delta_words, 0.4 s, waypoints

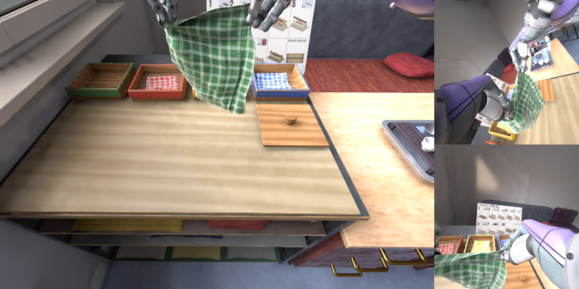R 64 107 380, -28 91 30, 49 -13 86, 0, tips 17 44 124, 22 53 126, 5 43 123, -12 47 122. L -89 104 391, 18 98 11, -83 21 -52, 0, tips 15 -42 124, 22 -51 126, 3 -52 127, -13 -48 122. Base. Head 0 50. Camera 436, 0 77 64, 100 0 0

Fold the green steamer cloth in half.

R right 20 up 33 near 4 tipnear 4 cw 4 tipright 14t505541474i496471485m501491494r500500500 L right 23 down 15 ccw 10t506458474i497527486m502516491r500500500 B500500500 E500500
